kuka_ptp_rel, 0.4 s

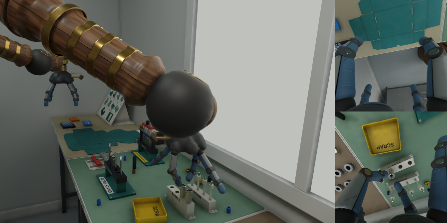R joints 87 64 -104 109 61 -86 40, 529 -488 116, 0 0 -100, 97 -24 0, 31, tips 0 -26 179, 144 0 159, 0 25 179, -146 0 158. L joints -12 65 63 63 -55 -100 48, 823 446 240, 0 0 -100, 0 -100 0, 195, tips 0 110 179, 110 0 179, 0 -110 179, -110 0 179. Torso joints 535. Camera -232 -817 520, 87 46 -20, 47 -88 4

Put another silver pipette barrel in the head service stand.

R: PTP_REL {A1 -0.12, A2 -0.05, A3 0.04, A4 0.05, A5 -0.02, A6 -0.09, A7 0.14}
R: GRIP(31.8)
R: SET_index({index_x 1.1, index_y 0.0, index_z -1.6})
